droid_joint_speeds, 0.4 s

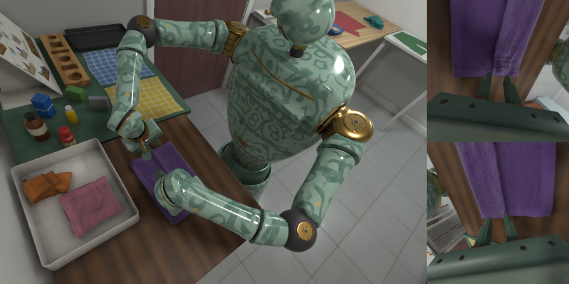R joints 109 25 -114 85 -93 102 -69, 475 -140 55, -43 -2 -90, 90 0 -43, 26. L joints 84 22 -76 83 141 -132 21, 480 95 56, -39 -3 -92, -92 -1 39, 26. Torso joints 229. Base. Camera 714 263 716, -51 -37 -78, -76 62 21

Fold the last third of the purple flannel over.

[0.27, 0.12, 0.08, 0.17, -0.23, -0.18, 0.24, 0.76, 0.17, 0.12, 0.14, 0.30, -0.36, 0.05, 0.01, 0.77, 0.000, 0.000, 0.000, 0.000]
